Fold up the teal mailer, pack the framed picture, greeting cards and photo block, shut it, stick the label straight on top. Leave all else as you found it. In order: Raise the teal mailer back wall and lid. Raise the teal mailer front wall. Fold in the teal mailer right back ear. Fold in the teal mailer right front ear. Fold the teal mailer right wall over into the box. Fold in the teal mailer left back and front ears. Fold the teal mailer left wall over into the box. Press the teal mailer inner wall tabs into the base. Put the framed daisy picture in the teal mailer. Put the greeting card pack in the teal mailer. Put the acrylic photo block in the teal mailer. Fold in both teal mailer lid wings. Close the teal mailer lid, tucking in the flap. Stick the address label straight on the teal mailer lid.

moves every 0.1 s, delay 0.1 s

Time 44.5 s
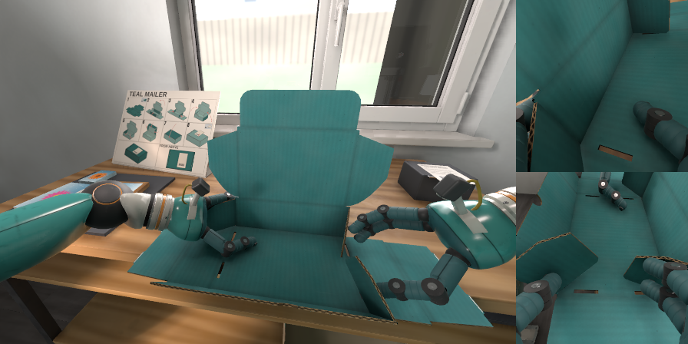C524 R546556304420557520514484598086t500447645i512551647m488549647e606535219 L494565331586540532521529407052t500539644i512467647m488472646e405536250 E508524

R547497490517501498500
R537508471521496494500e505503452
R523520452526490489500
R516529444528487487500
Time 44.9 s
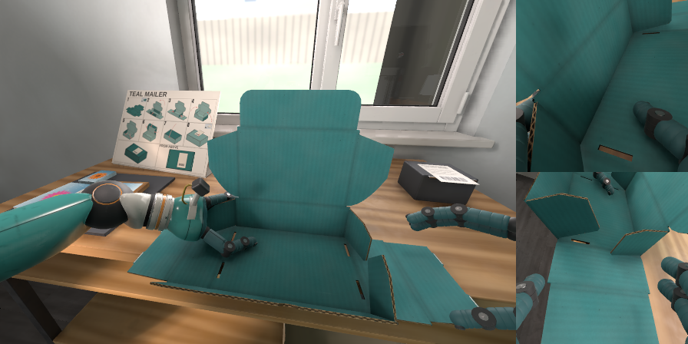C524 R566556297423553535512457590111t500436645i512564647m488563647e611535202 L494565331586540532521529407052t500539644i512467647m488472646e405536249 E508524

R515534447529486487500
R514541454529486487500
R513549463528486487500
R511558481528486487500
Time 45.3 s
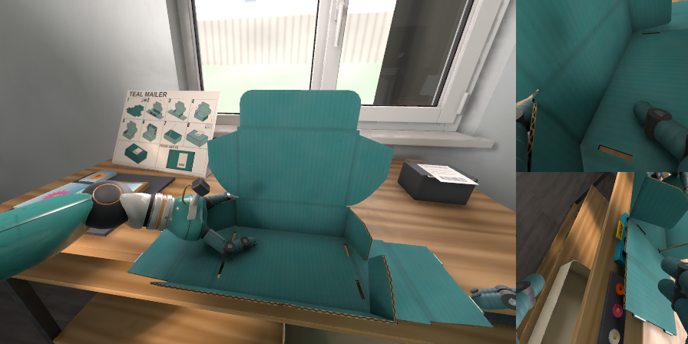C524 R572568277426552543489427568111t500435645i512563647m488563647e606536175 L494565331586540532521529407052t500539644i512467647m488472646e405536250 E508524

R508561500527487487500t500501500
R501541522517492491500
R497514538506497496500
R495500540
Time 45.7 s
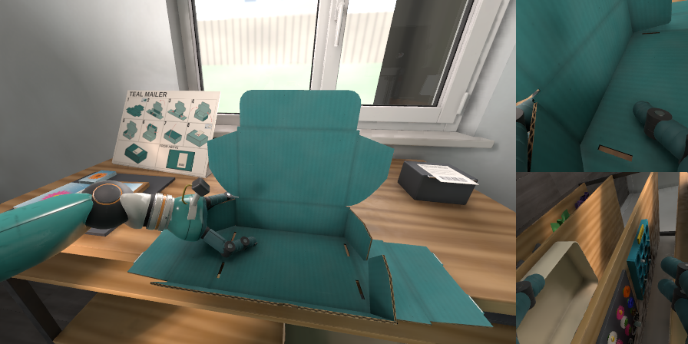C524 R576593274426546549464411530110t500436645i512563647m488563647e597542177 L494565331586540532521529407052t500538644i512467647m488472646e405536250 E508524

R495497531
R497489517
R499478505499501500500
R497466497492505505500
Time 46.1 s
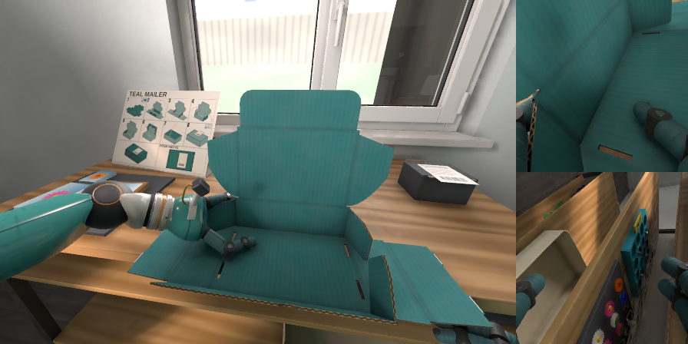C524 R574591287426547549463412529110t500436645i512563647m488563647e598544188 L494565331586540532521529407052t500539644i512467647m488472646e405536250 E508524

R493458494485509510500
R488453496481509511500
R484452499480509511500i500501499
R477460502478516516500
